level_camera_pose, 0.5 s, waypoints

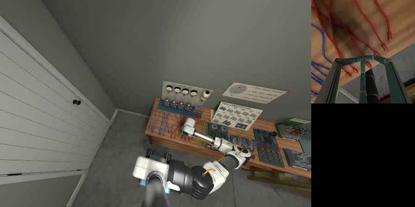R 278 1142 279, -3 100 -9, 17 -8 -98, 2, tips 0 -5 200, 10 6 200, -5 2 201. Base. Camera 1184, 0 86 51, 100 0 0
R570785320497600491517492402002t500500500i500500500m500500500 B500500500

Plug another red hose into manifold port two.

R574778322497600493492493401042t500524488i466480482m534481480
